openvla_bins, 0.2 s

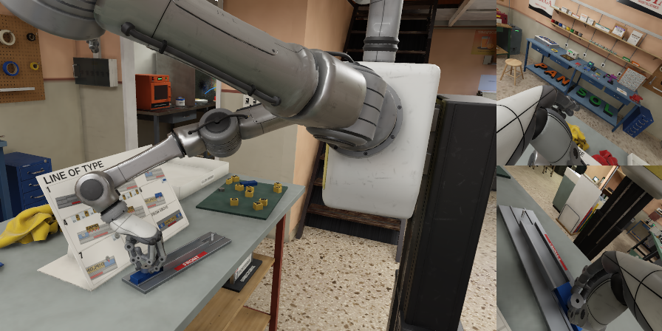R -258 251 901, -4 96 27, 100 6 -7, 19, tips 16 32 134, 26 67 135, 6 68 135, -11 44 70. L -268 -280 775, -21 32 93, 95 -15 26, 104, tips 9 10 133, 25 -112 135, 6 -113 135, -11 -113 131. Base. Camera 542, 4 -96 -27

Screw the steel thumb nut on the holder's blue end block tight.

128 128 129 127 167 139 9 128 129 128 128 128 128 128 127 128 128 128 127 128 128 128 128 128 128 255 128 128 128 128 128 128 128 128 128 128 128 128 128 128 128
